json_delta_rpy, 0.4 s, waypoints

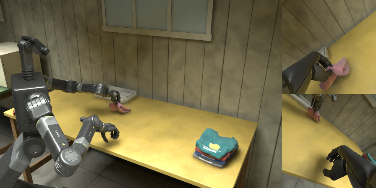R 381 -193 48, 15 8 -98, 89 42 17, 30, tips 15 24 125, 21 69 126, 4 69 125, -12 70 121, -27 72 109. L 575 178 82, 24 15 -96, -80 -52 -28, 0, tips 14 -43 122, 23 -58 126, 4 -59 127, -12 -50 122, -28 -51 109. Base. Camera -31 -1491 905, 40 83 -39, 90 -44 -2

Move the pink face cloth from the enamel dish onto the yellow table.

{"right": {"position": {"x": 0.4, "y": 0.5, "z": 0.0}, "rotation": {"roll": -0.1, "pitch": 0.0, "yaw": 0.1}, "grip": 0.32, "thumb": {"thumb_x": 0.5, "thumb_y": 0.6, "thumb_z": -0.6}, "index": {"index_x": -0.4, "index_y": 0.9, "index_z": 0.0}, "middle": {"middle_x": 0.0, "middle_y": -0.3, "middle_z": 0.0}, "ring": {"ring_x": 0.0, "ring_y": -0.2, "ring_z": 0.0}, "little": {"little_x": 0.0, "little_y": -0.6, "little_z": 0.0}}, "left": {"position": {"x": -17.4, "y": -10.7, "z": -19.0}, "rotation": {"roll": 1.0, "pitch": -1.8, "yaw": 0.1}, "thumb": {"thumb_x": 6.3, "thumb_y": -34.5, "thumb_z": -20.6}, "index": {"index_x": -2.9, "index_y": 25.1, "index_z": -12.2}, "middle": {"middle_x": 1.1, "middle_y": 15.6, "middle_z": -7.6}, "ring": {"ring_x": 0.2, "ring_y": 1.1, "ring_z": -0.4}, "little": {"little_x": 0.2, "little_y": -0.9, "little_z": 0.0}}, "base": {"forward": -0.1, "left": 0.0, "turn_left": 0.0}}
